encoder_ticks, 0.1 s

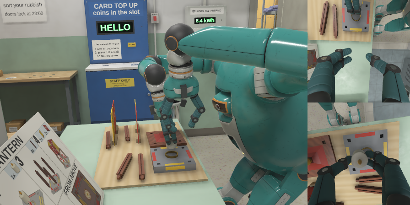R joints 115 24 -72 92 102 -91 8, 375 103 90, -21 2 -98, 9 100 0, 30, tips 0 -23 145, 12 23 146, -12 24 146. L joints 114 106 -71 123 -56 88 -136, 373 292 211, -7 -23 -97, -100 3 6, 34, tips 0 26 146, 12 -25 146, -12 -25 146. Torso joints 387. Base. Camera 512 952 464, -9 -96 -27, -99 10 -3
3353,2316,1227,3091,3204,1016,2138,30,0,-23,145,12,23,146,-12,24,146,3351,3257,1245,3450,1412,3052,504,34,0,26,146,12,-25,146,-12,-25,146,387,0,0,2048

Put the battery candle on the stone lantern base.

3357,2273,1224,3039,3189,1024,2128,15,0,-11,141,12,14,144,-12,15,144,3350,3257,1245,3450,1412,3051,504,34,0,26,145,12,-25,146,-12,-25,146,387,0,0,2048
